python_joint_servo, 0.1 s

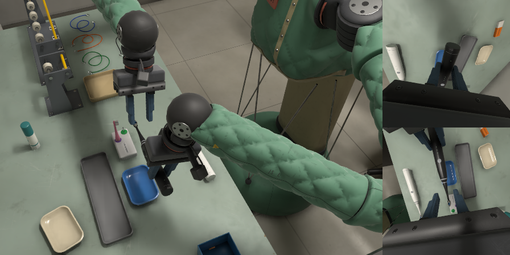R joints 91 16 -80 103 -98 82 -1, 710 203 186, 19 29 -94, 98 -6 18, 34. L joints 71 65 -60 118 82 -86 -47, 725 342 144, 28 -18 -94, 95 -8 30, 27. Torso joints 535. Camera 884 807 869, -30 -58 -76, -89 46 0
right.servo_j([1.589, 0.271, -1.397, 1.794, -1.706, 1.426, -0.011])
right.gripper.move(0.034)
left.servo_j([1.238, 1.141, -1.042, 2.053, 1.440, -1.500, -0.818])
left.gripper.move(0.027)
torso.move(0.535)

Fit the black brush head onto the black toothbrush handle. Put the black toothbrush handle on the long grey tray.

right.servo_j([1.601, 0.268, -1.388, 1.787, -1.692, 1.437, -0.013])
left.servo_j([1.238, 1.141, -1.042, 2.052, 1.440, -1.500, -0.819])
left.gripper.move(0.000)
